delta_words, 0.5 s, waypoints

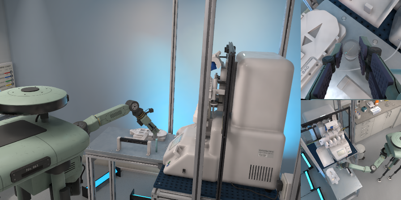R 38 680 1610, 59 77 26, 41 0 -91, 29. Base. Camera 785, 0 28 96, 100 -2 0

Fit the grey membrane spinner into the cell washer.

R left 67 up 78 tipaway 0 close 6
